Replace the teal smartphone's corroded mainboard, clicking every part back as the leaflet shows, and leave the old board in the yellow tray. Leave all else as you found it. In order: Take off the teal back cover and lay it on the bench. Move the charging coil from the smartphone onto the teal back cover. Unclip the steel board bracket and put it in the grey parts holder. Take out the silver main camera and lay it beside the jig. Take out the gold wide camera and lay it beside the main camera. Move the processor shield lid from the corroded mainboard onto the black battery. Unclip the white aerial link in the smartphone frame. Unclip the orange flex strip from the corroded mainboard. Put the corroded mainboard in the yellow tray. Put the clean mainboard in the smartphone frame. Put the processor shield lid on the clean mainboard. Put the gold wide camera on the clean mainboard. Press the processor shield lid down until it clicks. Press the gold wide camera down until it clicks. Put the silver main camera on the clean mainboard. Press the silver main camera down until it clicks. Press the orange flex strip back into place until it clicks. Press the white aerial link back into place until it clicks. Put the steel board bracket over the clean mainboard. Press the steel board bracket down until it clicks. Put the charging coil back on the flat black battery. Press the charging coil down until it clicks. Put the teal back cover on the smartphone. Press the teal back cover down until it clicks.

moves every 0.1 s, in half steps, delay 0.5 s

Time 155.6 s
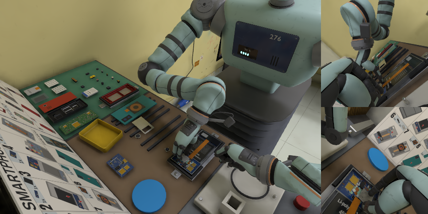C540 R517626346498600499425498434005t512525605i513550607m505537563e490599420 L542617336467588533569547445000t518463567i515462604m505463562e643596311

Rt501509497i501490496m500500497
Rt501509497i501489496m500500497
hold
hold
Rt501510497i502488496m500500497
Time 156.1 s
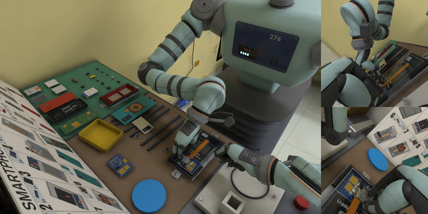C540 R517626346498600498425498434003t513527605i514548606m505537561e490599420 L542617336467588533569547445000t518463567i515462604m505463562e643596311

hold
hold
R501496504m500500498
R501492504
R501492504
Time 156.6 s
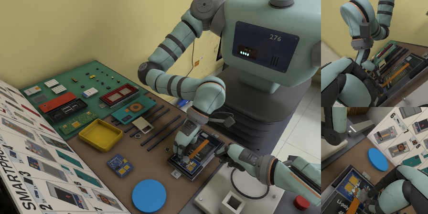C540 R517626346498600498425498434001t512528604i513548606m505537557e490599420 L542617336467588533569547445000t518463567i515462604m505463562e643596311

Rm500501499
hold
R502496501
R505494503 L502496501
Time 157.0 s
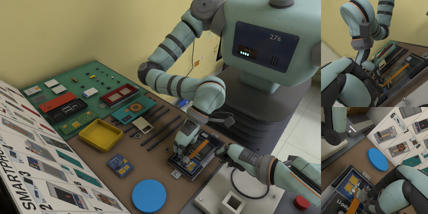C540 R517625346499600499425498434001t512528604i513548606m505537554e490599420 L542618335467588533569547445000t518463567i515462604m505463562e643596311

R516492506500498500500e500496494 L509492495500498500500
R530490510500494500500 L519488486499494498500
R543492513500490500500m500500499 L530482481497492497500
R549496513500490500500t500506498i501493497 L535478477497492497500
